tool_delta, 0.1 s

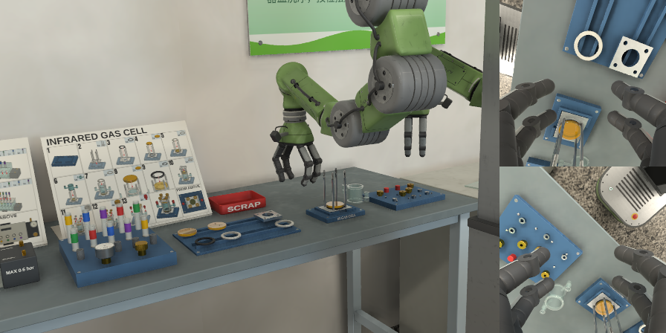R 435 287 1432, 0 100 0, -30 0 -95, 65, tips 18 -41 147, 18 40 147, -18 40 147, -18 -41 146. L 107 336 1370, 1 100 1, -71 0 70, 57, tips 19 37 147, 18 -37 147, -18 -37 147, -18 36 146. Base. Camera 467, -1 21 98, 100 5 0

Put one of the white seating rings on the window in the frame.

R500500500500500500501t500500500i500500500m500500500r500500500 L529506543499501521499t500500500i500500500m500500500r500500500 B500500500
